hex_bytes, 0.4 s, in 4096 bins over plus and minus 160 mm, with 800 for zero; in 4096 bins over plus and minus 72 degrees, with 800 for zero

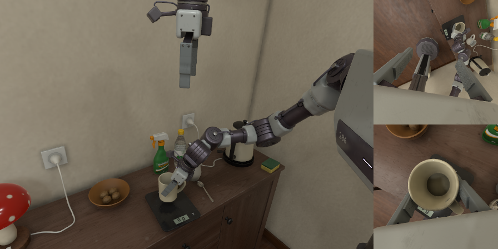R -45 649 733, -49 86 13, 27 0 96, 78. L 11 134 535, 0 100 0, 14 0 99, 104. Camera 754, 2 44 90, 100 -5 0

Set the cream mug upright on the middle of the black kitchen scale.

71B7FD8EF7FB8097FE76C8077FA802800800800000
